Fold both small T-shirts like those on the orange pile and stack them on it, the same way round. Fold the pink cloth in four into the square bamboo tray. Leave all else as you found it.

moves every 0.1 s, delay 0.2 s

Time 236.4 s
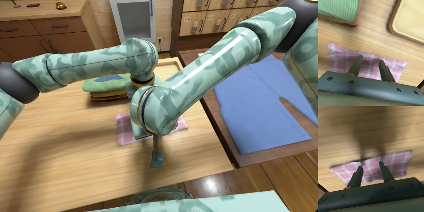C555 R495597292494597523404500472047e560522310 L488598316500600500596500528047e418546297 E495555

R501510500 L500510499
R501507500 L501507499
R500503499501500500497 L501503499500500500497
L500503499500500500508
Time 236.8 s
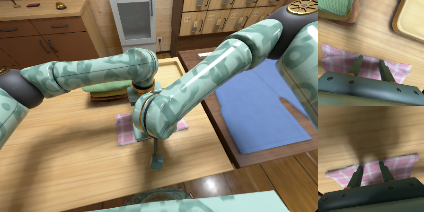C555 R495601292494597523404500472047e560526311 L488602316500600500596500528047e418550297 E495555

R500502500500500500490
hold
R500502500499500501509
hold
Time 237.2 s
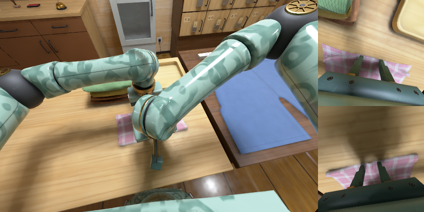C555 R495602292494597524404501473036e559525311 L488602316500600500596500528045e418550297 E495555

hold
hold
R500502500500500500490 L500503500500500500490
R500502500500500500490 L500503500500500500490
L500503499500500500490
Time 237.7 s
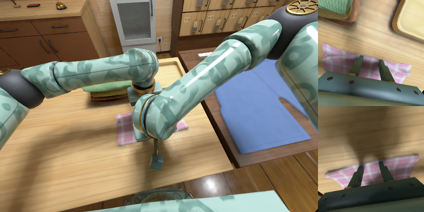C555 R495602292494597523404500473045e559526311 L488602316500600500596500528045e418550297 E495555

R500502500500500501503 L500503499500500499503
R500502500500500501492 L500503499500500500493
R500502500499500500490 L499503500500500500490
R501502500499500500490 L499503500499500500490
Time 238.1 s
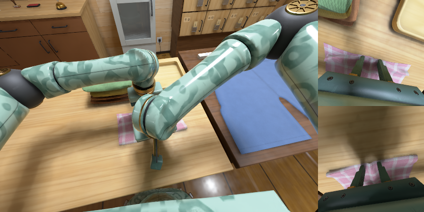C555 R495602292494597524404501473038e559526311 L488602316500600501596500527038e418550297 E495555

R500502500500500500503
L500503500500500500504
hold
R500502500500499501490 L500503500500500500494
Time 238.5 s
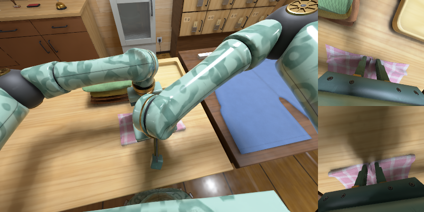C555 R495602292494597523404501473030e559526311 L488602316500600500596500527027e418550297 E495555

R500502500499499501490
R500502499499500500500
hold
R500502500 L499503499
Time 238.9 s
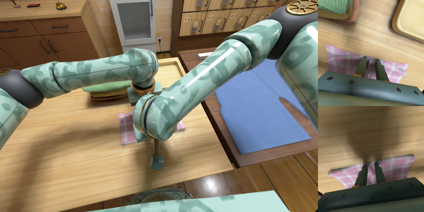C555 R495602292493597524404500472021e560526311 L488602316500600500596500527021e418550297 E495555

R501502500500500501490 L499503500500500500490
hold
R500502499500500500497 L499503500500500500495
hold
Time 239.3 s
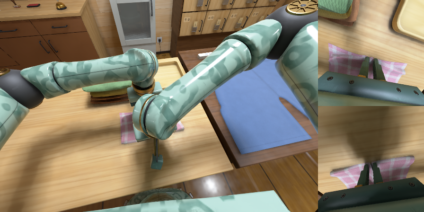C555 R495602292494597524404501472011e560526311 L488602316500600500596500527013e418550297 E495555

hold
hold
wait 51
R500496499 L499497499
R500489499 L499489499
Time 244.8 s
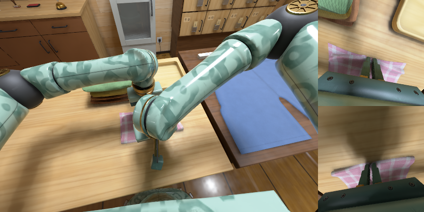C555 R495602292494597524404501472008e559525311 L488602316501600500596499527008e418550297 E495555

R499480500500500500495e505489499 L500478500500500500495
R499473499e504483497 L501471499
R499471499 L501469499
R500471500500499500500 L500469500500499500500
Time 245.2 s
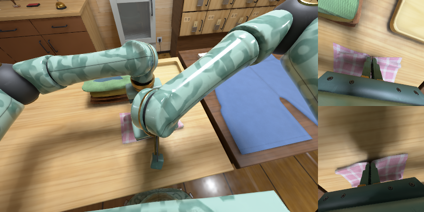C555 R495596292494597524404501472003e560522311 L488596315501600500596499527004e418546297 E495555

R500471501500497499500 L500469500500496499500
R502471503501494498500 L499469502500494498500
R503469507501490497500 L497469504501491497500
R505469511502488497500 L496469507502489497500
